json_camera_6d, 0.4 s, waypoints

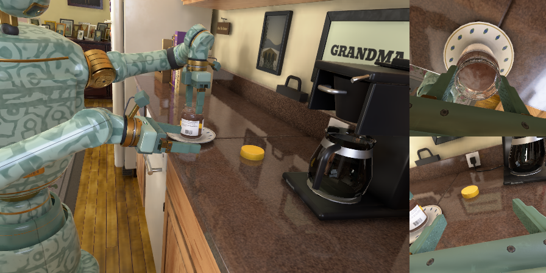R -49 4 660, 85 12 51, 44 38 -82, 110. L -37 -98 889, -10 93 36, 47 36 -80, 66. Camera 344, 10 -93 -36
{"right": {"position": [-0.049, 0.004, 0.660], "rotation": [0.288, -0.918, -0.272, 0.437, 0.379, -0.816], "gripper": 0.110}, "left": {"position": [-0.037, -0.098, 0.889], "rotation": [0.876, -0.095, 0.474, 0.474, 0.363, -0.803], "gripper": 0.066}}

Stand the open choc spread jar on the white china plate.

{"right": {"position": [-0.049, 0.004, 0.659], "rotation": [0.285, -0.919, -0.273, 0.445, 0.379, -0.812], "gripper": 0.110}, "left": {"position": [-0.037, -0.098, 0.889], "rotation": [0.876, -0.093, 0.473, 0.473, 0.357, -0.806], "gripper": 0.109}}
